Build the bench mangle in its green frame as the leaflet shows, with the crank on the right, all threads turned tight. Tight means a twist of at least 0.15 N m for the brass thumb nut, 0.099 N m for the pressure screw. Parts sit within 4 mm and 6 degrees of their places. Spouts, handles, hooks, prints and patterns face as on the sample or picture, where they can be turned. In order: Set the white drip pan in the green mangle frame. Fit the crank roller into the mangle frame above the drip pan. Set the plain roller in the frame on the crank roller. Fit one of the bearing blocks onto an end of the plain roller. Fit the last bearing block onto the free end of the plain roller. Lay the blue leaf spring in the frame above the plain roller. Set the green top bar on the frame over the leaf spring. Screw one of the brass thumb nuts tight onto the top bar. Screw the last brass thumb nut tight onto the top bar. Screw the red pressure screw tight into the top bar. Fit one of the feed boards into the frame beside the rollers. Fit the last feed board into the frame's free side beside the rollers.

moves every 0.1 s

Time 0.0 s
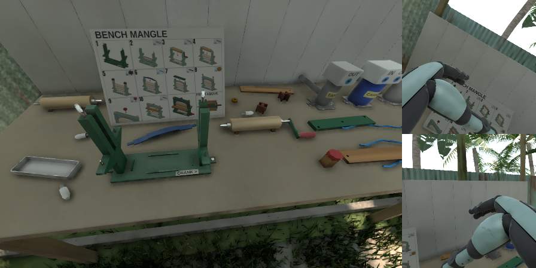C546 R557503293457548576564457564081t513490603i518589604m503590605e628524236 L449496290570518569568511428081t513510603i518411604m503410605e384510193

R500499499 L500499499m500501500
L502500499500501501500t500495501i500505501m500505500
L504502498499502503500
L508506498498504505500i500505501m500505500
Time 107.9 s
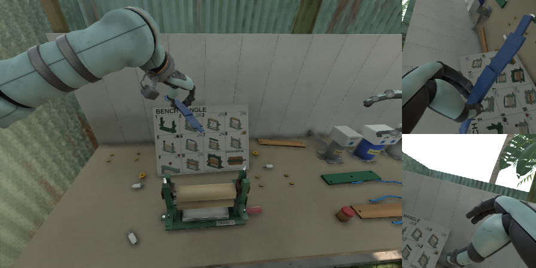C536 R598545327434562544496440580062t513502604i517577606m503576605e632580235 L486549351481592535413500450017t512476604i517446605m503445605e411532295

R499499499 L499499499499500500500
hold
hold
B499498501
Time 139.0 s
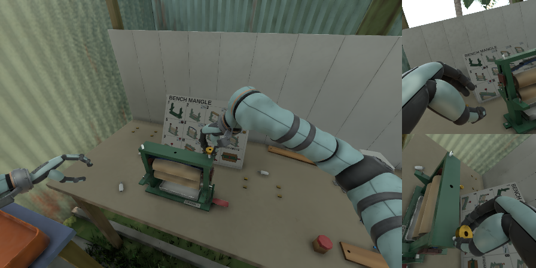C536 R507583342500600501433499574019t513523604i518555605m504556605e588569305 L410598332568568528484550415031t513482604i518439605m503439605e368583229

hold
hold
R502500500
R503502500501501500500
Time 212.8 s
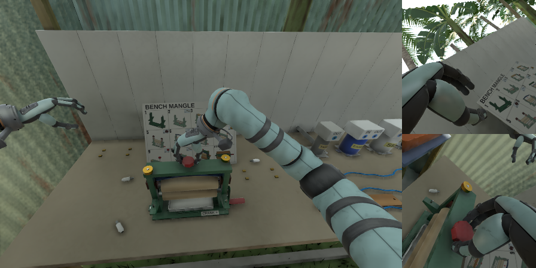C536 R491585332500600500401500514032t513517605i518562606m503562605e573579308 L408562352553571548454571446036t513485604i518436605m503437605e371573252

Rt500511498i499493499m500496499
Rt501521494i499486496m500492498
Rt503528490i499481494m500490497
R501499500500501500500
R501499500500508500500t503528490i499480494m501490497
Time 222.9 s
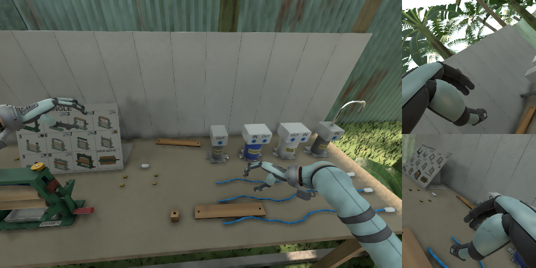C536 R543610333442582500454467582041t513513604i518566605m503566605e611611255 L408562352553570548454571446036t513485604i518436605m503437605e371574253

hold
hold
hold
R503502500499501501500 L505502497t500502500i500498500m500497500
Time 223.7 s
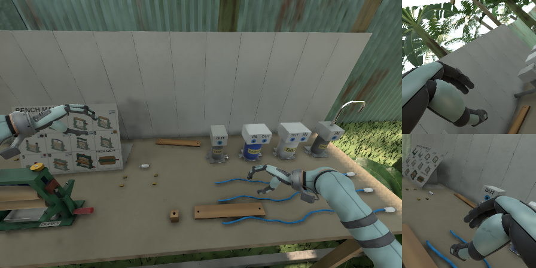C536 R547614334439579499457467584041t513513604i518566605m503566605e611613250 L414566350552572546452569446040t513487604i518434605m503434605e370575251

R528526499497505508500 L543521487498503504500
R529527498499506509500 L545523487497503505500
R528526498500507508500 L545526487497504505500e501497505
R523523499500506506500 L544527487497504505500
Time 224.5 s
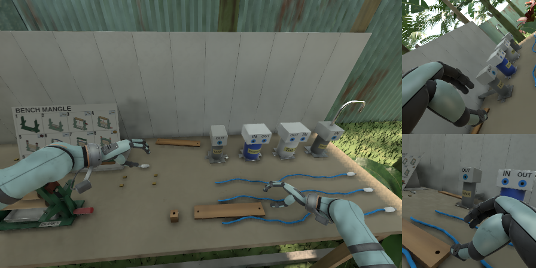C536 R565635334424565507477462590041t513513604i518566605m503566605e603622238 L455592340544583535437556447040t513487604i518434605m503434605e373576258

R500500499 L541532489497503505500
L540532489498503504500
L539533488498503503500
L538534487498503503500
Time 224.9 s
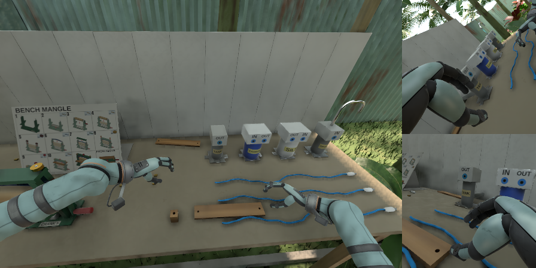C536 R565635334424565508477462590041t513513604i518566605m503566605e602622238 L472608335541587529431550448040t513487604i518434605m503434605e381587266

L538534487498502504500
L536535487498502504500
L533536488499502503500e528533501
L525532490499502502500e524527498
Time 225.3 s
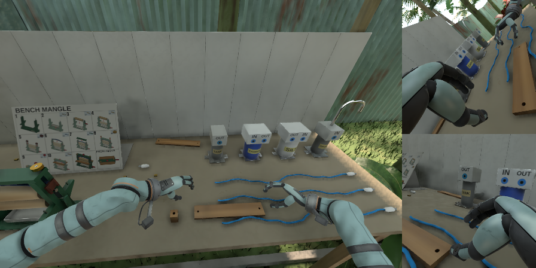C536 R565635334424565508477462590041t513513604i518566605m503566605e602622238 L488624330537589525427545449040t513487604i518434605m503434605e393602268

L518528492499502502500
L510521495499502502500
L504513497
L501505498
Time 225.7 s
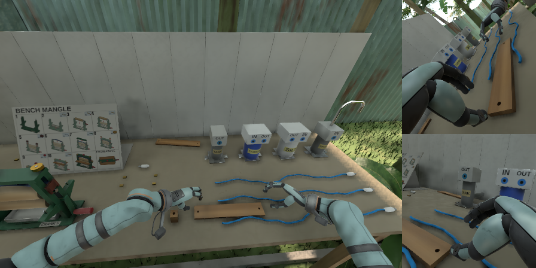C536 R565635334424565508477462590041t513513604i518566605m503566605e602622238 L494635328536591523424542450040t513487604i518434605m503434605e399608268

hold
hold
hold
L500499499
R499500499 L500500499
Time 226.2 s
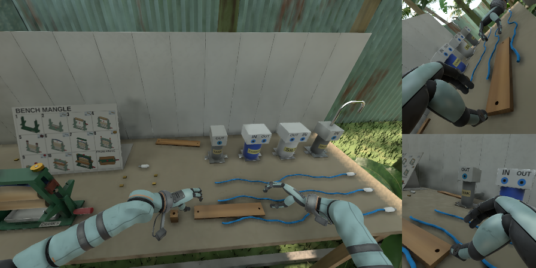C536 R565635334424565508477462590041t513513604i518566605m503566605e602622238 L494635328536591523424542450040t513487604i518434605m503434605e399608268

R497505501 L501505500
R495510502 L502510500
R493513502500499500500 L503513500
R492513502 L505512500
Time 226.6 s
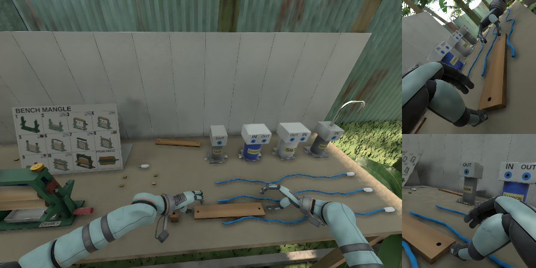C536 R563641335424565507476462590041t513513604i518566605m503566605e599624239 L496640328536591523424542450040t513487604i518434605m503434605e401610267

R492507501 L506507500
R492502499 L507501500
R492499498 L507499499
R493499499 L505499499t500501500
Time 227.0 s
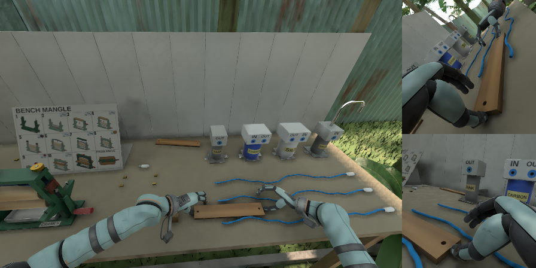C536 R560642335424565507476462589041t511513604i518566605m503566605e597625240 L498642329535591523424542450042t511489604i518434605m503434605e403611268

hold
R496500499 L502500500t503498501
Lt504497501
Rt503500501 Lt504495501
Rt504500501 Lt505495500
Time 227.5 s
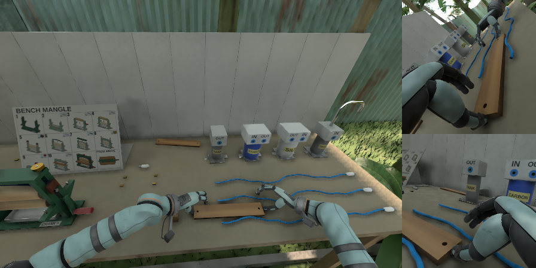C536 R559642335424565507476463589041t510513604i518566605m503566605e598625240 L499641329535591523424542450044t510491604i518434605m503434605e404611268

Rt505500501 Lt505494500
R497500500 L501500499t506493500
R497494500t506500500 L501494499
R496486499 L501486499t506492500
R496474499 L500474500t506491500
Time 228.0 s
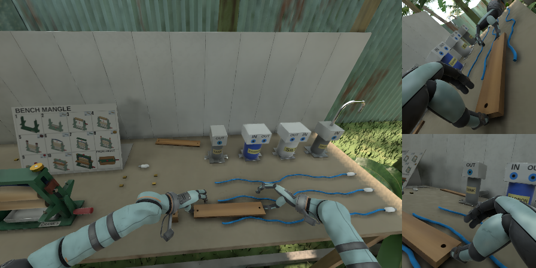C536 R559639335424565506475463590043t510510604i518566605m503566605e599624240 L499639329535591523424542450045t511491605i518434605m503434605e404611268

R496464499500501501500t507503500 L500463501501501499500t506490500
R494457500500502501500t508504500 L498456502t506489500
R492453501t508505500e513490508 L495452504500501499500
R490452503500502501500t509506500 L493451507500502499500t506488499
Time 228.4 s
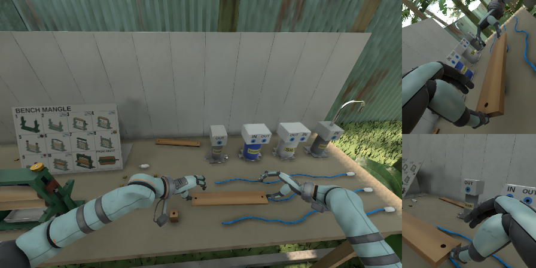C536 R558622336425565507477463590044t510509604i518566605m503566605e605619242 L497622330535591523423542452044t512491605i518434605m503434605e400602275

R488451504500503501500 L492452508500502499500t506488499
R487452504t509507500 L492452508500502499500t506487499
R487452503501502501500e510485519 L492451508500502499500
R486452503501503501500t510507500e509484521 L491451509500503499500e495468513
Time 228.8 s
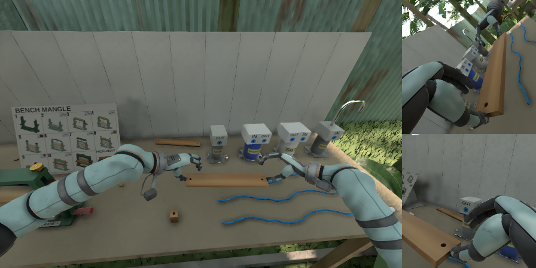C536 R553599338425566510479463590043t511510604i518566605m503566605e612612249 L492599335536591522421542455044t512490605i518434605m503434605e395587281

R486452503500504502500t510508500e509482523 L491452509500503499500t506486498e497469511
R485452504500504502500e508480525 L491452510500503499500e498470510
R485453504500504501500t511508500e506478526 L490453510500503499500t507485498
R484458504500504501500 L490457510500503499500t507484498
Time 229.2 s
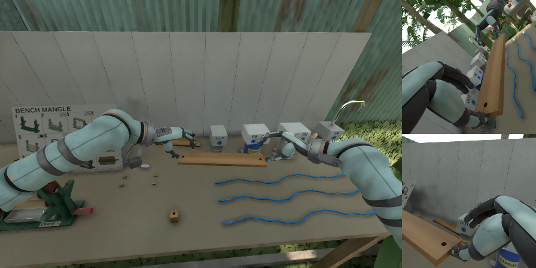C536 R549580341426566513484463592041t511512605i518566605m503566605e617602259 L487579340537591520419542458044t511490604i518434605m503434605e393574285

R484463504501503501500 L490463510500502499500
R487472503501503502500t512507500 L493472507500502499500t508483498
R490482502 L496481504
R493490500 L499489501
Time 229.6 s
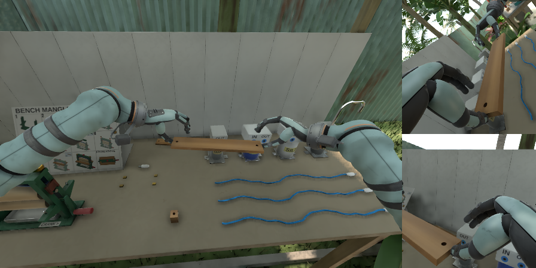C536 R545570343426565515486463592041t511512605i518566605m503566605e618594267 L484569344537591519418542461043t511490604i518434605m503434605e394566287

Rt513507499 Lt509482498
hold
Lt509481497
hold
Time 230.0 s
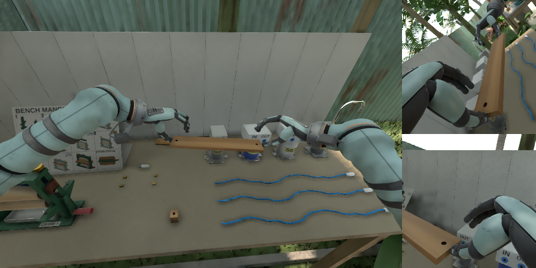C536 R545570342426565515486462592040t512513605i518566605m503566605e618594267 L483569344537591519418542461043t511490604i518434605m503434605e393566287

Lt509481497 B501505503
Rt513506499 Lt510481497 B502514510
Lt510480497 B504525518
B506536525
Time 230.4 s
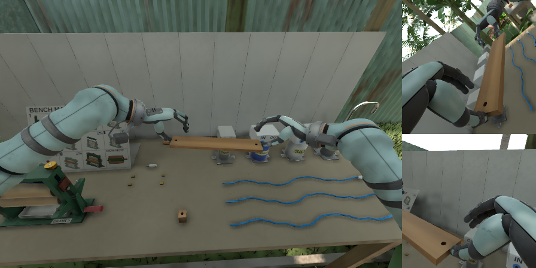C536 R544570343425565515486462592041t512512604i518566605m503566605e617594267 L482569344536591519418541461042t512489604i518434605m503434605e393566288

Rt514507499 B507545530
B508553536
R494498498 Lt510480497 B508558540
B508562542
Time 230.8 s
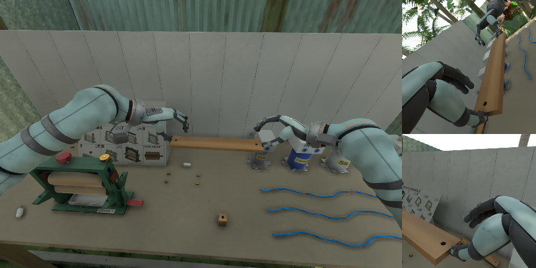C536 R545570342426565515486463592042t512512604i518566605m503566605e617594267 L483569344537591519418542460042t512488604i518434605m503434605e393566286

Rt514508499 B509564544
B509564545
Lt511480496 B508561543
B508557539
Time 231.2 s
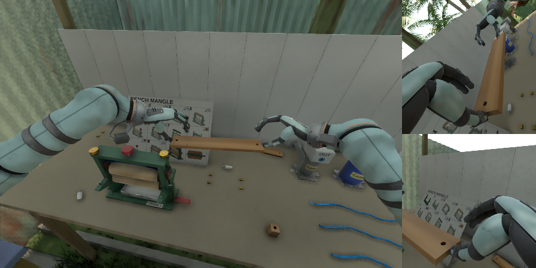C536 R545570342426565515486463592042t512512604i518566605m503566605e623594264 L483569343537591519418542461042t512488605i518434605m503434605e399566287

Rt514509498 B508552536
B507545531
Rt515509498 Lt510479496 B505535524
B504525517
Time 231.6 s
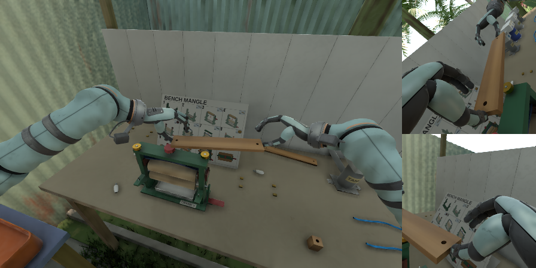C536 R546569342426566515486463592040t512513604i518566605m503566605e622594266 L484569343537591519418542461041t512488605i518434605m503434605e397566287

Rt515508499 Lt511479496 B502514510
hold
hold
Rt515507499
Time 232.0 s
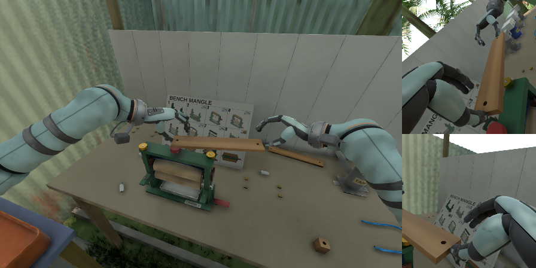C536 R545570342426565515486462592041t513513604i518566605m503566605e618594267 L483569344537591519418541461041t512488605i518434605m503434605e393566287

hold
hold
Rt515508500
hold
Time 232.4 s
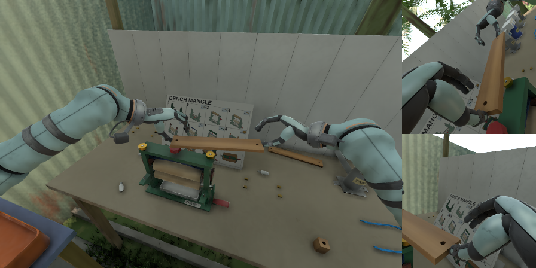C536 R545570342426565515486462592042t513511604i518566605m503566605e618594267 L483569344537591519418542461041t513488605i518434605m503434605e394566287

R496499498500502501500
hold
hold
Rt515510498 Lt511478495
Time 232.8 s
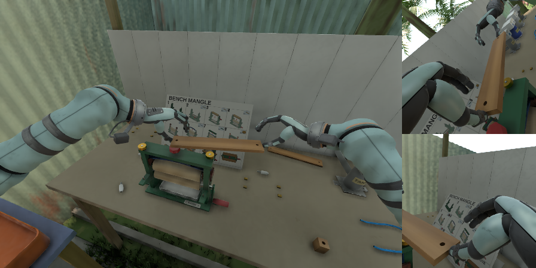C536 R545570342426565516486463592043t513511605i518566605m503566605e618594267 L483569344537591519418541461041t513488605i518434605m503434605e393566287

R495497499t515511498 L504496498
R498491497500502502500 L508490497
R502483494 L513481495500501499500
R508473492500503502500 L519471494500502499500
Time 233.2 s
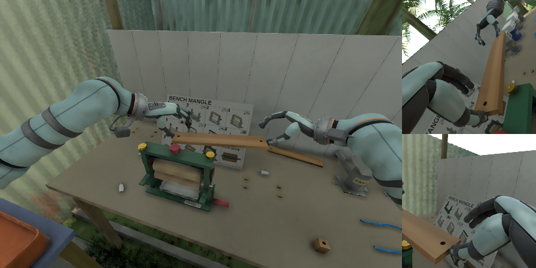C536 R548564341426565516487463592041t513512605i518566605m503566605e620591267 L486564343537591518417541462042t512489604i518434605m503434605e395563288

R508466495500504502500t515510498 L518465499499503498500
R497466505500506502500 L507465513500504498500
R483474516500507501500e491482528 L493473526500505498500
R469489525500507501500t514510498 L480489534500505498500
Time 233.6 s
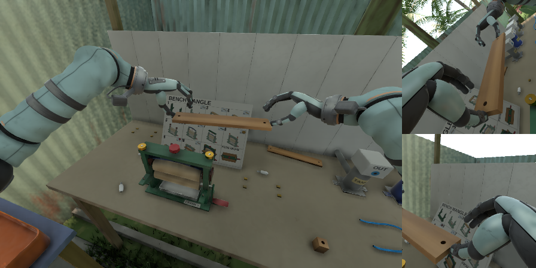C536 R546553346427565521493463593040t513513604i518566605m503566605e620581273 L484552352538591515415541467042t512488604i518434605m503434605e401556294

R461503528500506501500 L472504536500504498500
R460512527501505501500 L471512534500503498500
R461517525501505502500 L472517530500502499500t511477495
R462520523500505502500 L473520527501502499500
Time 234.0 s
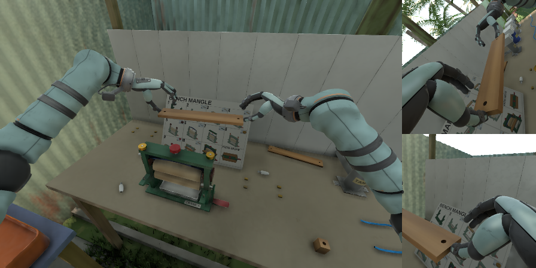C536 R534558356428565524498463593039t513514604i518566605m503566605e611583284 L472557365539591513414542471041t513488604i518434605m503434605e407558295

R463524521t513508499 L475524525501502499500
R463529519501504501500 L475528524500502499500t512477496
R465533516501505501500t513507499 L477532520500502499500
R469538511t513507499 L481537515500502499500
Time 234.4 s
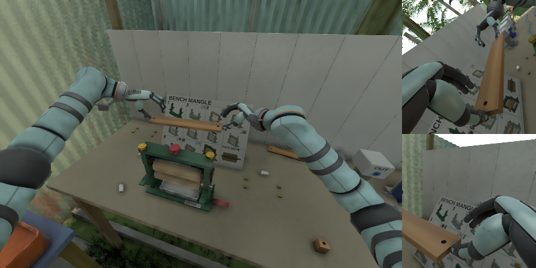C536 R519573366430565528502463593039t513514604i518566605m503566605e599591291 L458572377541591511413542475041t513488605i518434605m503434605e414559298

R473541504500504502500t513507499 L486541508500502499500
R481544495501505502500 L493543499500502500500
R488546488501504501500t513506499 L500545491501502500500t511477495
R494545482500503501500 L507544484
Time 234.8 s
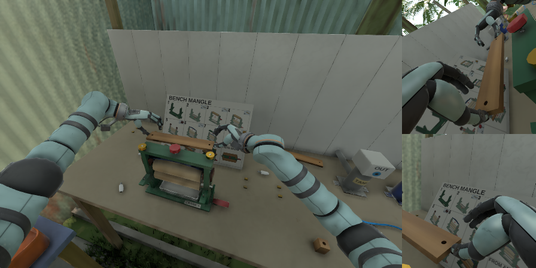C536 R514592363431565530505463593040t512513604i518566605m503566605e593604285 L453592377540591510412541479042t513488605i518434605m503434605e416567299

R498543479500503502500t513506500 L510542481500501499500t510477495
R500539480501503502500 L512539482
R500533485 L512532486500501498500e497522492
R498524492500502501500 L509523491e501513496
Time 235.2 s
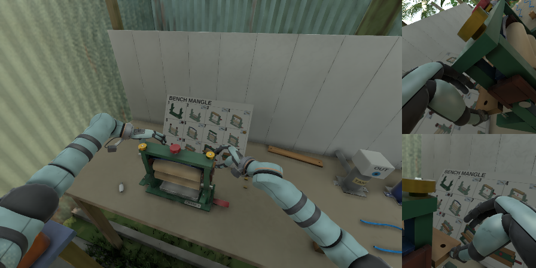C536 R516609356431565532507462592044t511510605i518566605m503566605e594615273 L456608372540591510411542481041t514487605i518434605m503434605e411580294

R496515497t515511499 L507515495e503508500
R496507499t515512499 Le504506501
R495501500 Lt509478496
Rt515513499 Lt509479496
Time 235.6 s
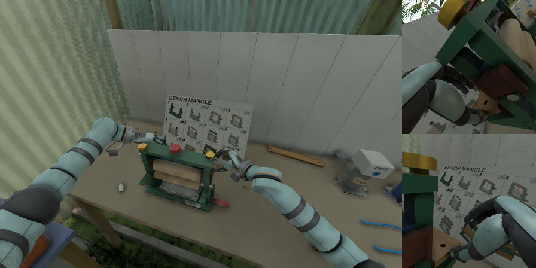C536 R516611356432566532507463592043t511510605i518566605m503566605e594616270 L456611371541591510411542481041t513487605i518434605m503434605e411582293

Rt515513498
Rt515513498
R495498500502502501500t515513498 L505499498501500498500
R495497500504502500500 L506500498503500497500
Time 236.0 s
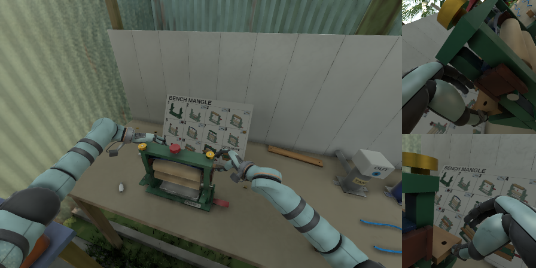C536 R516611356432566533507462592040t511513604i518566605m503566605e594616270 L456611371541591510411542481041t512488605i518434605m503434605e411582293

R495499500503501500500 L506502497503500497500
R495503500 L506504497
R495506500 L506506498
R495507500 L506507498
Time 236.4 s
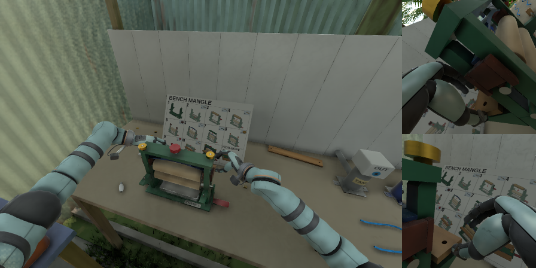C536 R516613356433566534506459591039t512514604i518566605m503566605e594617269 L456614371542590513412544482041t512488605i518434605m503434605e411584292

R495507500 L506506497
R494508501t514508499 L506506497
R494505501t514505499 L506504498
Rt512503499
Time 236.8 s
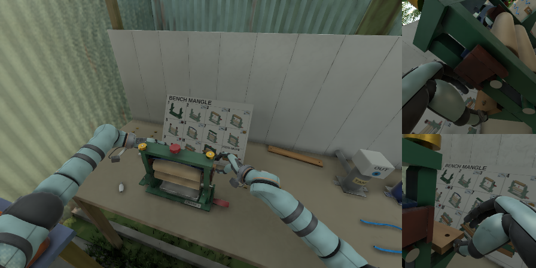C536 R516616356433566534507460591033t514520603i518566605m503566605e593618268 L456616371542590513412544482041t512488605i518434605m503434605e412586292

Rt511500500
Rt511499501
Rt511497501 Lt511479495
R494500499t510496501 L505498498
R494500497t510495501 L504498499
R494500496t510494501
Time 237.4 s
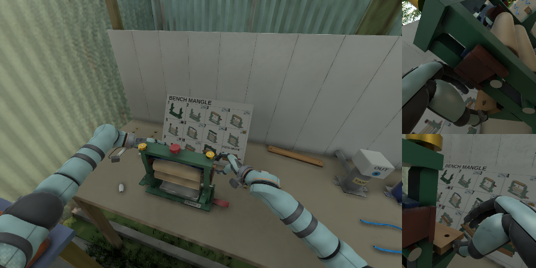C536 R516616356433565534507459591035t514518604i518566605m503566605e593618268 L456616371542590513412544482041t513487605i518434605m503434605e412585292

R494500497t510495501 L504498498t510480496
R494500497t510497501 L504498498t510481496
Rt510496501 Lt509482496
hold
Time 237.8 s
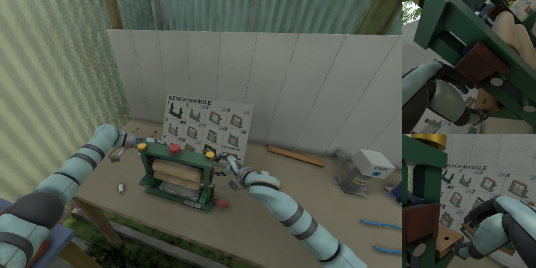C536 R516616355433566535507459591039t512515604i518566605m503566605e592619266 L456617371542590513412544482040t514486604i518434605m503434605e412585292

Rt511495500
Lt509483497
R495500499t512495500
R496502499 Lt508484497
R496503499t512495501 L503498497
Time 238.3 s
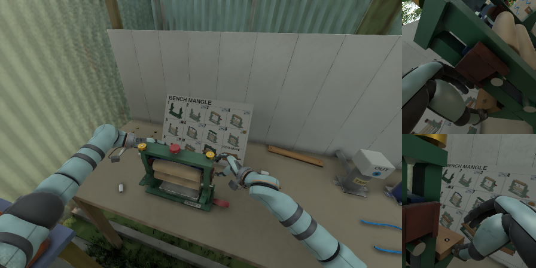C536 R516617355433565535507459591040t511513604i518566605m503566605e592619266 L456616371543590513412544482039t514486604i518434605m503434605e412585292

R496504499
R496502499 Lt508485497
Lt508485498
Lt507486498
L503498498
hold
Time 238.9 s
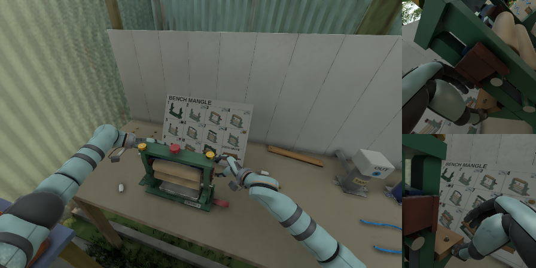C536 R516618355433565535507459591041t511513605i518566605m503566605e592619266 L456617371543590513412544482039t514486604i518434605m503434605e412585292

Rt512496500 Lt507487498
R500499497 L499498499
R506499495t512495500i500502500m500502500 L493497500
R512492494t510489499i500507500m500507500 L487491502500499499500t505490498
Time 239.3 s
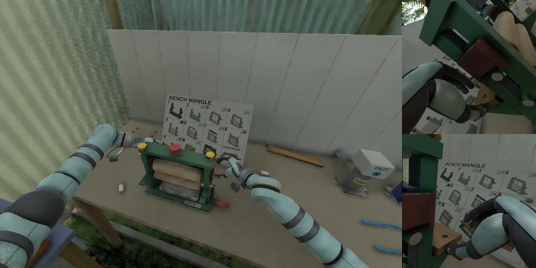C536 R518618354432565535507459591045t520509605i518567605m503567605e594619265 L454616372543589512412545482031t518478604i518434605m503434605e413585292

R519483494t505485498i500511500m500511500 L484482503t502495499
R529477499499501499500t496490500 L479473499500497498500t497505501
R538474506497501499500t491497500 L475465495501494496500t494511502
R544474511496501498500t491502501 L472460490502492494500t494511501
